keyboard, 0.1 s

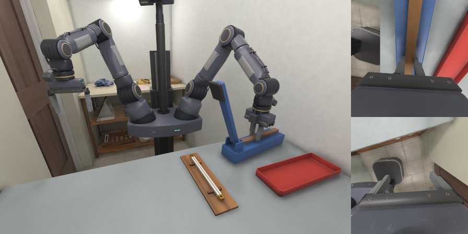R -414 230 599, 0 100 0, -99 0 -17, 110. L 355 370 614, 0 100 0, 45 0 -89, 22. Base. Camera 445, 0 41 91, 100 1 0

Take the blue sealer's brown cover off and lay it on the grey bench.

L> d3 r9 s5 x22
